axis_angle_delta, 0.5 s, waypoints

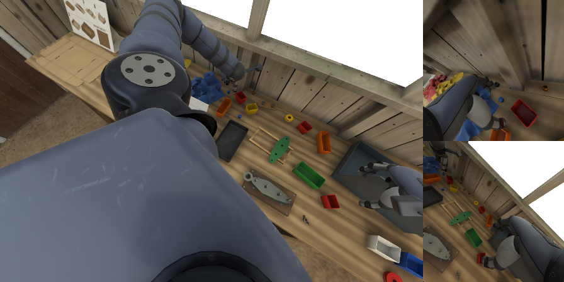R 440 -81 1183, -1 0 -100, 77 63 0, 60, tips 15 9 124, 24 84 125, 6 85 126, -10 40 65, -22 38 59. L 463 539 940, 10 -4 -99, -29 -96 1, 73, tips 15 -3 124, 24 -91 126, 6 -91 125, -10 -40 66, -21 -39 60. Base. Head 62 66. Camera 78 53 1587, 19 36 -91, 88 -47 0

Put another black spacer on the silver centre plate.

right position: 0.0 0.0 0.0; gripper: 6.1; thumb: 0.0 0.0 0.0; index: 0.0 0.0 0.0; middle: 0.0 0.0 0.0; ring: 0.0 0.0 0.0; little: 0.0 0.0 0.0
left position: 2.8 8.9 -3.1; rotation: -0.02 -0.15 -0.99 12.8; thumb: 0.0 0.1 0.0; index: 0.0 -0.1 0.0; middle: 0.0 0.0 0.0; ring: 0.0 0.0 -0.1; little: 0.0 0.0 0.0
base: 0.0 0.0 0.0
